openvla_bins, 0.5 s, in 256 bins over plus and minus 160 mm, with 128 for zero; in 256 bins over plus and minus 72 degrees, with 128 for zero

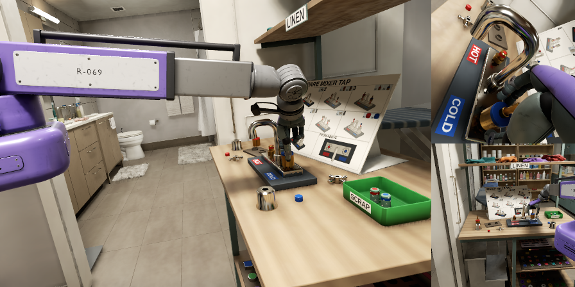R 206 28 750, 15 96 22, 18 -25 95, 46, tips 15 17 122, 24 78 123, 7 79 123, -9 32 78, -18 32 70. Base. Camera 304, -13 -97 -22

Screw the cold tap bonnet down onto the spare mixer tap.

128 128 128 115 29 105 94 128 133 128 128 123 128 128 123 128 128 128 128 128 128 128 128 128 128
